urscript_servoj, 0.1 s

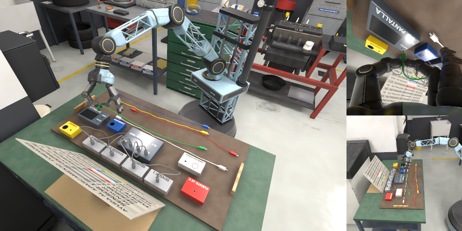R joints 17 42 39 65 -6 52 -144, 965 147 108, 38 39 -84, -86 48 -17, 4, tips 0 -17 158, 30 98 176, 0 10 161, -30 95 176. Torso joints 241. Base. Camera 1082 889 704, -44 -58 -68, -83 56 5
servoj([0.3013, 0.7410, 0.6721, 1.1281, -0.1110, 0.9133, -2.5101])
rq_move(248)
set_thumb([0.000, -0.017, 0.158])
set_index([0.030, 0.098, 0.176])
set_middle([0.000, 0.010, 0.161])
set_ring([-0.030, 0.095, 0.176])
set_torso([0.241])
set_base([0.000, 0.000, 0.0000])

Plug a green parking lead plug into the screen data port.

servoj([0.3663, 0.8138, 0.7524, 1.1157, 0.0176, 0.8586, -2.4951])
rq_move(255)
set_thumb([0.000, -0.001, 0.148])
set_index([0.030, 0.097, 0.176])
set_middle([0.000, -0.015, 0.143])
